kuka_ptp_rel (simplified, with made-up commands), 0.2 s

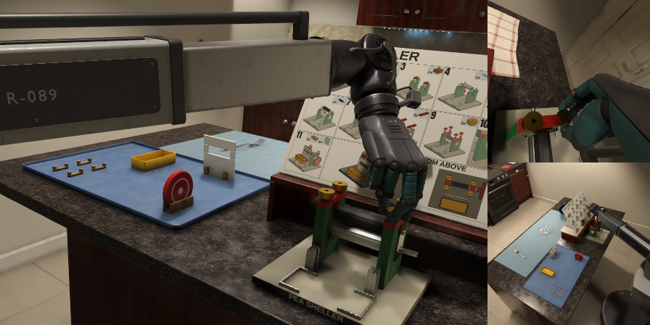R joints 13 95 203 -36 -103 99, 675 -256 142, 0 1 -100, -46 -89 -1, 12, tips 10 34 120, 27 61 122, 6 61 122, -8 28 65, -17 31 57. Torso joints 701. Base. Camera 88 -540 381, 67 69 -29, 73 -68 7

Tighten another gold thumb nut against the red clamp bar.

PTP_REL {A1 0.22, A2 -0.17, A3 12.8, A4 0.74, A5 -3.56, A6 5.66}
GRIP(0.0)
SET_thumb({thumb_x 1.1, thumb_y 0.0, thumb_z -0.6})
SET_middle({middle_x 0.3, middle_y -1.2, middle_z -0.9})
